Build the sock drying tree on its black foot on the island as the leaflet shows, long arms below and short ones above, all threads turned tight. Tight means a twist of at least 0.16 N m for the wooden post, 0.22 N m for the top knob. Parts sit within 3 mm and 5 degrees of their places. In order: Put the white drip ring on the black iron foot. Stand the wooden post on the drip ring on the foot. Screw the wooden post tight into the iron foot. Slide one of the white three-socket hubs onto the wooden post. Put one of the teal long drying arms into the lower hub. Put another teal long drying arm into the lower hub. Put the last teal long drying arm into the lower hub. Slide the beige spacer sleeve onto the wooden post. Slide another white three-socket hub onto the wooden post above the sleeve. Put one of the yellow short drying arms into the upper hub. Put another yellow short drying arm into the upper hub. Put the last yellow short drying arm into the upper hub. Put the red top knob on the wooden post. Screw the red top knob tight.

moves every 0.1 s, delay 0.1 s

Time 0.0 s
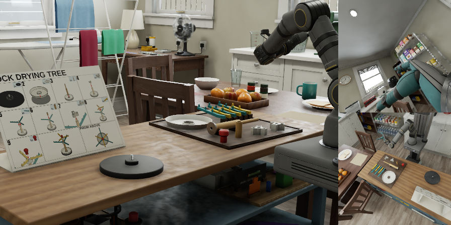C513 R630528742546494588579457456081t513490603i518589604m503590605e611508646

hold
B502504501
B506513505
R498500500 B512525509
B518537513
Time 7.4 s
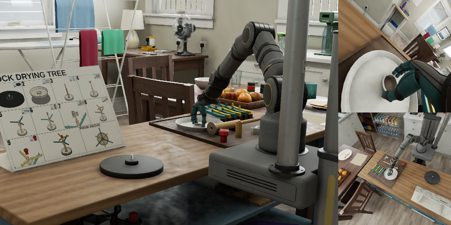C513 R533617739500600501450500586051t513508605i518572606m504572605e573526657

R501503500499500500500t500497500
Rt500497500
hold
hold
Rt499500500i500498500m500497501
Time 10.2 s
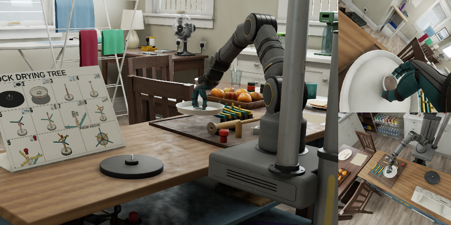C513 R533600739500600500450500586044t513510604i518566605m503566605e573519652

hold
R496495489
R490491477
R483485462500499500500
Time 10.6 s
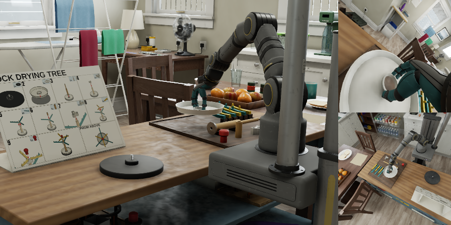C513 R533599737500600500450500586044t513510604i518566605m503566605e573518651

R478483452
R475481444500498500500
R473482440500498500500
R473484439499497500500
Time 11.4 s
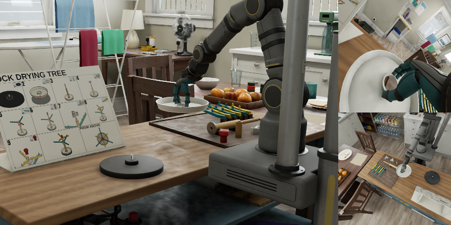C513 R514589695500600501444499583044t513510604i518566605m503566605e570501622

R471502438499494500500
R471505438500493500500
R472508438500492500500
R472510437499490500500
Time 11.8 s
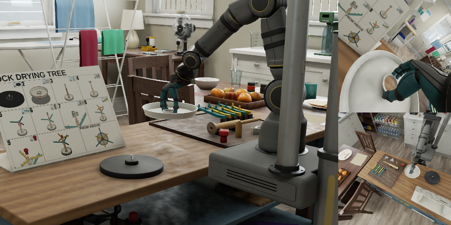C513 R503590671500600501437499578044t512510605i518566605m503566605e571498612

R473511438499490500500t501515498
R473514438499489500500
R474516438499489500500
R474517438499488501500
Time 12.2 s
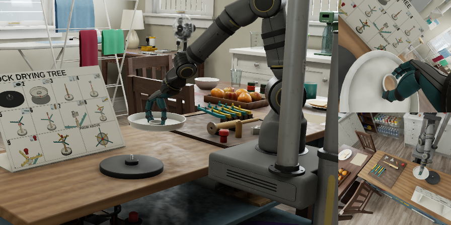C513 R493595648500600500427500569044t512510605i518566605m503566605e570498607

R474518439499488501500
R476519442500488500500e478508479
R477519446500488500500
R481515454500489500500
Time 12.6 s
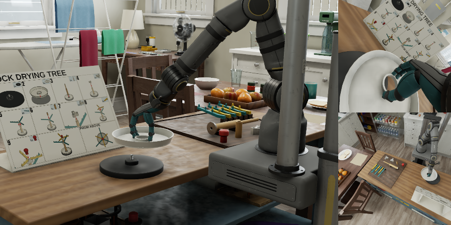C513 R483602625500600500417500557044t512510605i518566605m503566605e563500602

R485512465499492501500
R492507481
hold
R500499500t502515498
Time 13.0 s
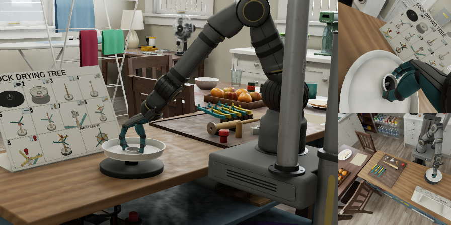C513 R478606612499600500413499549044t512510605i518566605m503566605e557503595

hold
hold
hold
R500499501500499500500
hold
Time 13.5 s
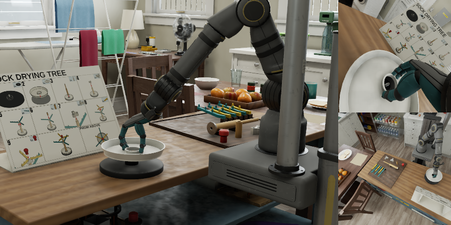C513 R478606612499600500413499549043t513510605i518566606m503566605e557503595

hold
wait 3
R501499502
hold
hold
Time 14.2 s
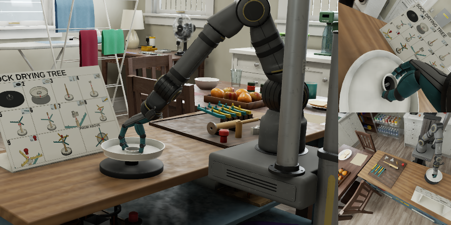C513 R478606613499600500412499548043t513510605i518566606m503566605e557503595

hold
R499502503
R498505505
R497508505500501499500
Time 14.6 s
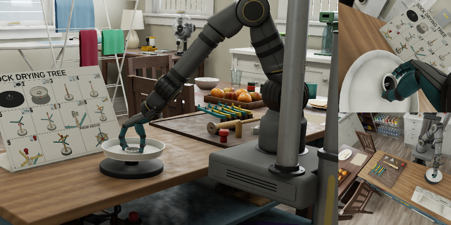C513 R478606613499600500412499548043t513510605i518566606m503566605e557503595

R497510505
R498512503
R499513502
R500512501
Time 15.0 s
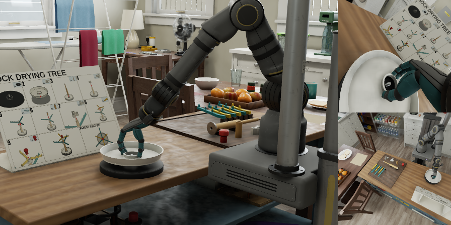C513 R477611614500600500413500549043t513510605i518566606m503566605e553505593

R500510501
R501508501
R500505502
R500503501
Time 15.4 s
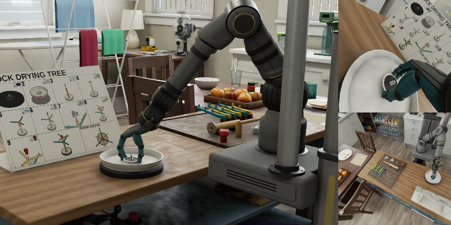C513 R477615614500600500413500549044t513510605i518566606m503566605e550509586

Rt499514498m501495499
hold
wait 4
Rt499508499i500496499m500497499
R501500502499499500500t501500500i500499500m500499500
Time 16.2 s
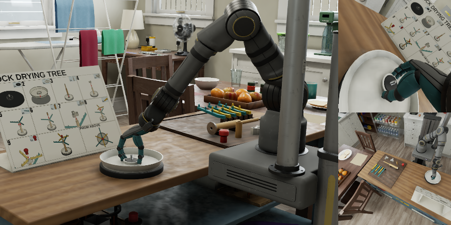C513 R477615614500600500413500549044t513509605i518566605m503566605e550510583

Rt500499500i500501500m500501500
Rt500499500i500502500m500502500
R501494501t499498500i500502500m500503500
R501487501t499497500i500503500m500503500
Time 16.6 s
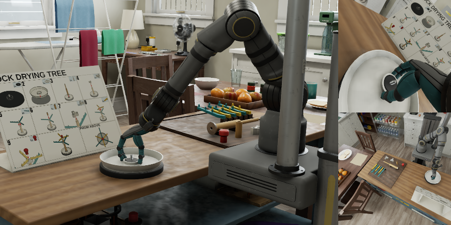C513 R477615615500600499412500548048t514507605i518568605m503567605e550510583

R502475503t499494500i500508500m500508500
R505468506t500496500i500507500
R510462512498500501500t500498500
R515462518496500502500i500501500
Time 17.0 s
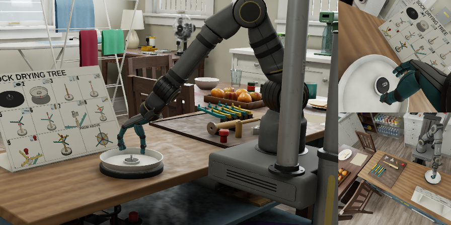C513 R478606616500600499412500548060t513503605i518575605m503575605e556504596

R521465526494501503500
R524471531493503504500
R523480531492504504500
R519488527493504504500
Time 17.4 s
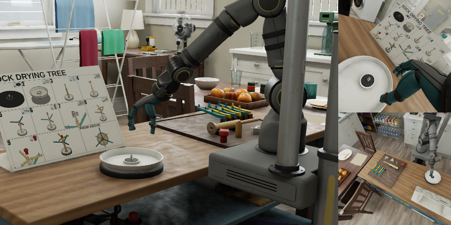C513 R486593625495599491414500550061t513502605i518576605m503575605e570498605

R511495517495503503500
R504498508
hold
hold
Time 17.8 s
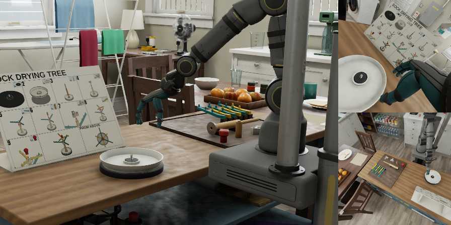C513 R489591630491599486415500553061t513502605i518576605m503575605e576497606

hold
R505498514498502501500t500505500i500496500m500495500
R509495526496504502500
R513493536495505504500i500496500
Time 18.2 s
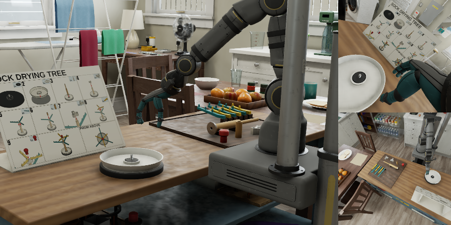C513 R490591633490598485416500555056t513505605i518574605m503573605e576497607

R515493539494504505500t500503500m500499500
R518493542493504505500t500501500
R524493548490504507500t500504500i500498500m500498500
R532493555488504510500t499500500i500499500m500499500
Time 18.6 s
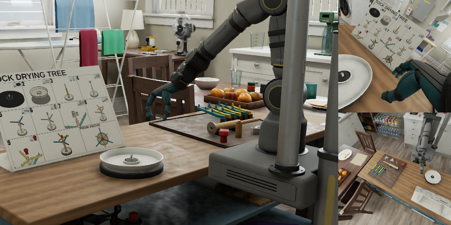C513 R496588647484596477420501559050t513508605i518571605m503571605e577497608

R539495558486503512500m500501500
R543497558486503513500t500499500m500501500
R546501557485503513500
R547504555486504512500
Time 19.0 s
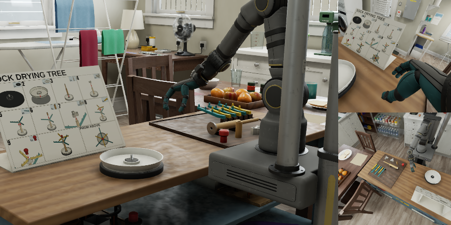C513 R510586668468587461422500563049t513508605i518570605m503571605e575498616

R547508554487506512500
R547511553488508511500
R546514553488509511500
R546516553489509511500
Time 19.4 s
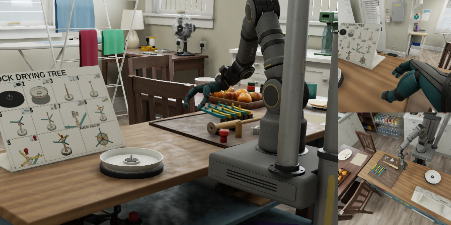C513 R527589689452573451428500569049t513508605i518570605m503571605e571505633

R546519551490508511500
R547520549491507510500
R547521546491504510500
R545520542491502510500
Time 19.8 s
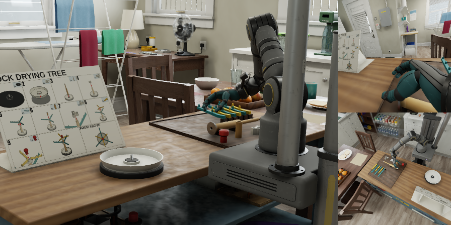C513 R544595708439558447435500576049t513508605i518570605m503571605e575519653

R539518534493501509500
R530513526495500507500
R517507515497500504500
hold
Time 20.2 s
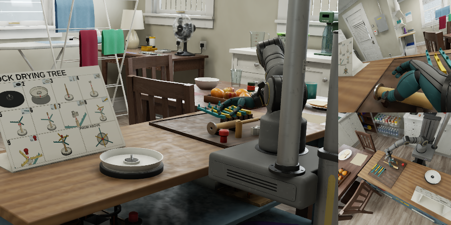C513 R558601720433546442435500576049t513508605i518570605m503571605e585539665

hold
R499500500
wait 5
R499499499
hold
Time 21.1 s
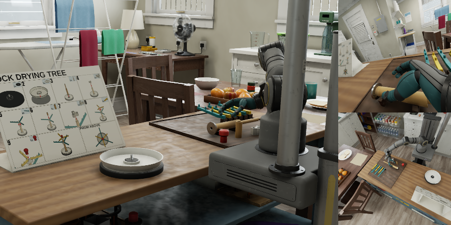C513 R559601721432546442435500576049t513508605i518570605m503571605e587542666

hold
R499500500
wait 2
R500504500
R500509500
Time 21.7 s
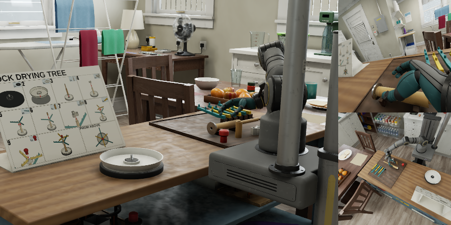C513 R558601721432546442435500576049t513508605i518570605m503571605e587541666

R500514501
R500517501
R500518501
R500518500
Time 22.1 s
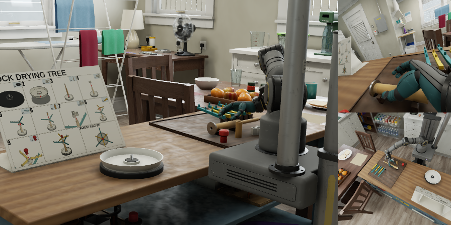C513 R558606721432546442435500576049t513508605i518570605m503571605e587545667

R499516500
R499513500
R499508500
R500503500
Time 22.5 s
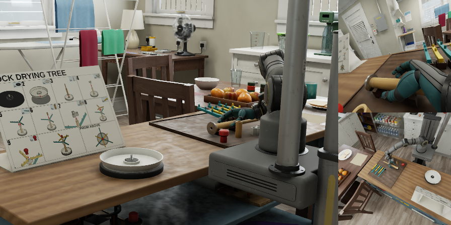C513 R558612721432546442435500576049t513508605i518570605m503571605e588549668

hold
hold
Rt500505500i500495500m500495500
hold
Ri500495500m500495500
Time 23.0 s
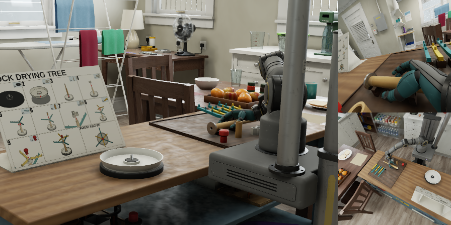C513 R558613721432546442435500576048t513509605i518569606m503570605e588550668

Rt500504500i500495500m500495500
Rt500504500i500495500m500495500
Rt500504500i500494500m500495500
Rt500504500i500494500m500495500
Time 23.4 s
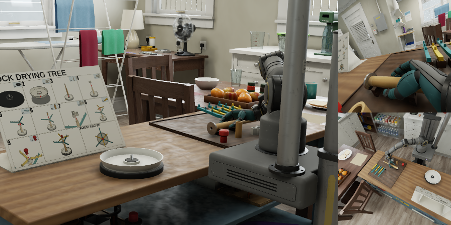C513 R558613721432546442435500576035t513515605i518562606m503563605e588550668

Rt500505500i500494500m500495500
Rt500505500i500494500m500495500
Rt500505500i500499500m500495500
Rt499500500m500495500
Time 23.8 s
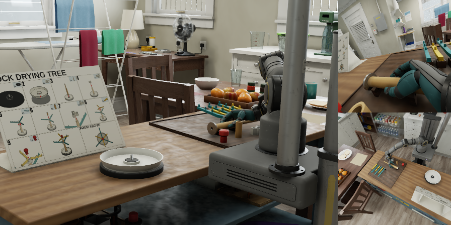C513 R558613721432546442435500576025t513519605i518556606m503557605e588550668

Rt500506498i500494498m500499499
Rt501512497i499489497m500497498
Rt501513497
R500498500
R500494500
R500488500i500490497m500496499e496493499
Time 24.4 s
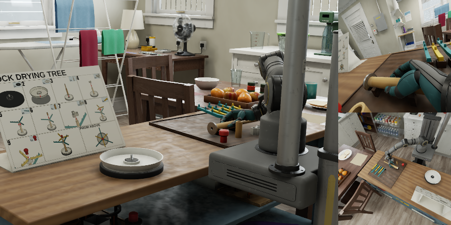C513 R558613721432546442435500576022t513521604i517555605m503556605e588550668

R500482500t501513497
R500476500
R500470500t502514496i499490497
R500469500t502516496i499489497m501495498
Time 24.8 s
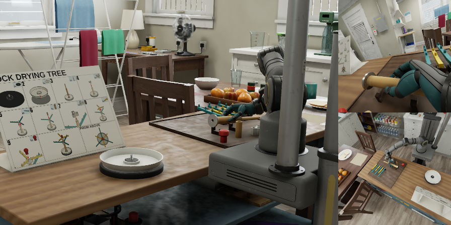C513 R558606721432546442435500576022t512521604i518555605m503556605e587545667

R500470500i499488497
R500477500
Rt502517495
hold
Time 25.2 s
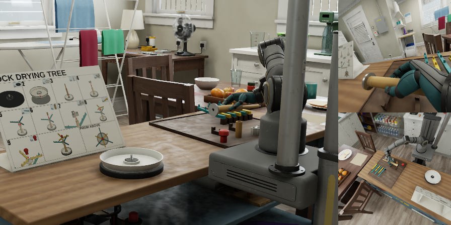C513 R558596721432546442435500576022t512521604i517555606m504556605e587538665

hold
R500499500
R500494500e498496501
R500486500e498488501
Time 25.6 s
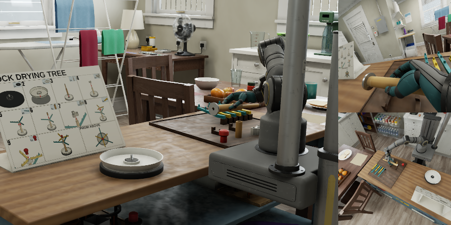C513 R558595721432546442435500576022t512521604i517555606m504556605e587538665

R499478500e499480500
R499473500e500476499
R500475500e500477499
R500477500e500478500
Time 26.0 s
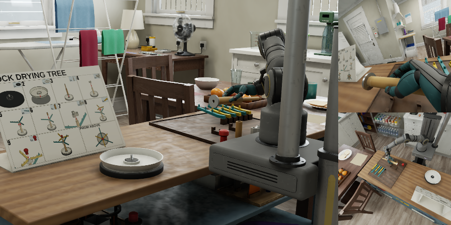C513 R558587721432546442435500576022t512521604i517555606m504556605e586532664

R500482500e501480501
R500488500e501486502
hold
Rt503516496i500488496
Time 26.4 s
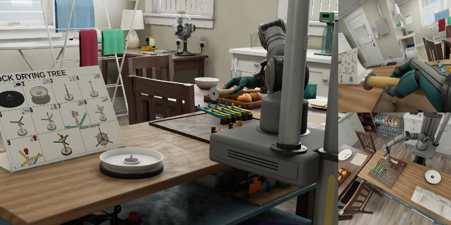C513 R558581721432546442435500576022t512521604i517555606m504556605e586524665

hold
hold
hold
R494499492502494499500
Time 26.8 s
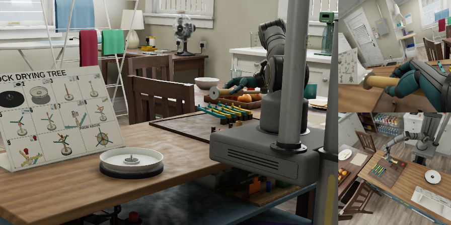C513 R558581721432546442435500576022t513521605i518554606m504555605e586524665

R488499484504488497500
R480498473507480494500
R475498467509474492500
R472498462511470492500
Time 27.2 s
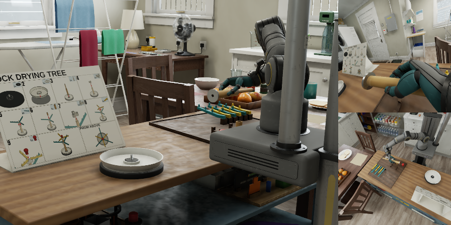C513 R554581714446552434423499563022t513521605i518554606m504555605e583522664

R471498461513469493500
R470497461514468494500
R469498461515468495500e470482483
R469498462515468497500e470483481
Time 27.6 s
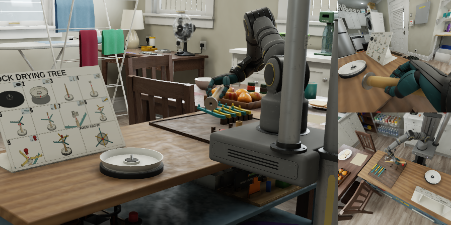C513 R544581699479568430404499528022t513521605i518554606m504555605e573515659

R469498463515468499500
R470498464515468500500
R470498464515468501500
R471498464516469503500
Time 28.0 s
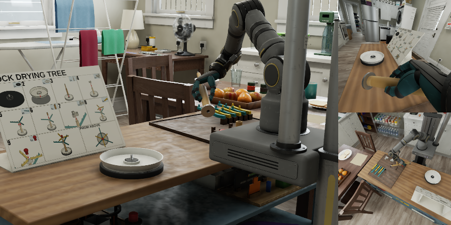C513 R533581685507581442401499487022t513521605i518554606m504555605e563509652

R471498465515469505500t503517495
R472498465515469507500
R473498465514470508500
R473498465513470509500
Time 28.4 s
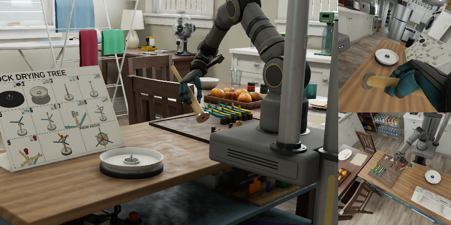C513 R523581672520592465415499448022t513521605i518555606m504555605e558502642

R474498465512470510500
R474499466511469512500
R475499466510469513500
R476499466508470514500
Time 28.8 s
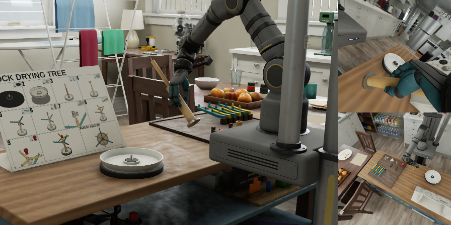C513 R513582660516598488442499419021t514521604i518555606m504555605e556497634

R476500465507470515500e495494483
R476500466505470515500
R476502466504470515500
R476502466502470516500
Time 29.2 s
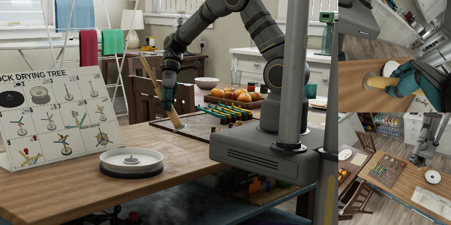C513 R503582647499600499478499402021t514521604i518555606m504555605e555495628

R476504466500469516500
R476505467499469516500
R475506468497469516500
R474508468496469515500
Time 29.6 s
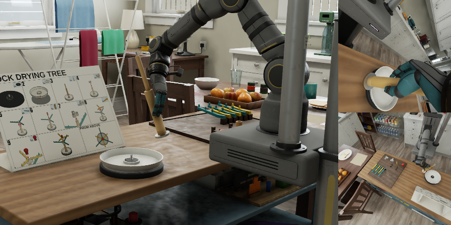C513 R493584634479598495519499402021t514521604i518555606m504555605e552496626

R474509468495469514500
R474511469493470513500
R475511471493471512500e479525511
R478510476493476510500e484527518
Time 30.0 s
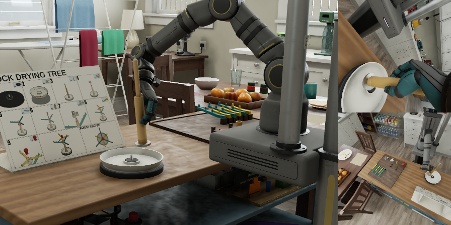C513 R483587621468592477556499417021t514521604i518555606m504555605e544502627

R483507483495482508500e490524520
R491504491497490505500e495516514
hold
R500499499499499501500
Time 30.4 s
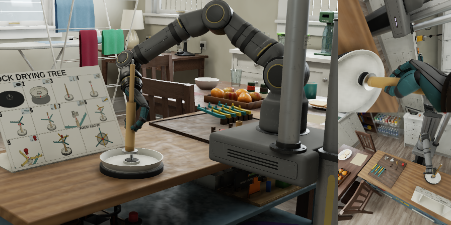C513 R477590614466587464573500432021t514521604i518555606m504555605e540511633

hold
hold
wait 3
Rt501516495m500495498
hold
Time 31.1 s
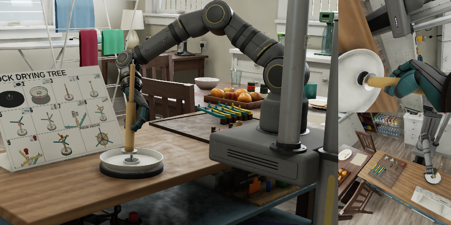C513 R477590614466587464573500432021t514521604i518555606m504555605e540511634

hold
hold
R501499501
hold
R502499501
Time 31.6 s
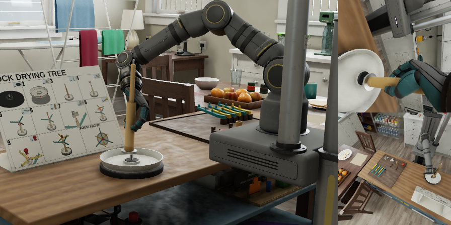C513 R477590614466587464573500432021t514521604i518555606m504555605e540511634

hold
R501499501
hold
hold
R502500501501500498500
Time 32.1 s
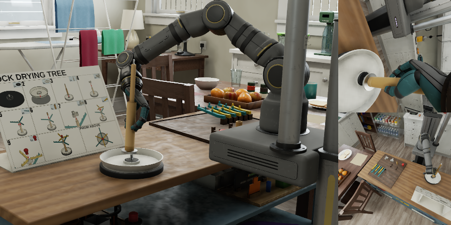C513 R477590614466587464573500432021t514521604i518555606m504555605e540511634

R503502500502500497500t500516495
R503504500502500497500
R502507500501500498500
R501508500
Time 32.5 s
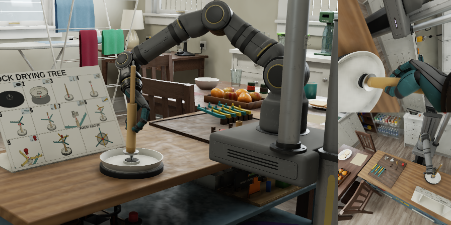C513 R478591614469589466573499432021t513521604i518555606m504555605e539511633

R501508500500500499500
R501507501
R501505501e499504504
R500503501e500503504
